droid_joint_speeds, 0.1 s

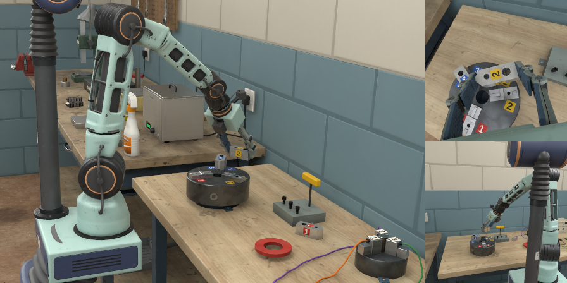R joints 18 3 39 123 21 19 -32, 501 220 177, 50 35 -79, 57 -82 0, 74. Torso joints 293. Base. Camera -259 -1382 690, 37 89 -27, 93 -38 3

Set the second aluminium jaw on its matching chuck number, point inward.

[-0.07, 0.05, -0.02, 0.31, 0.13, -0.37, 0.03, 0.53, 0.000, 0.000, 0.000, 0.00]
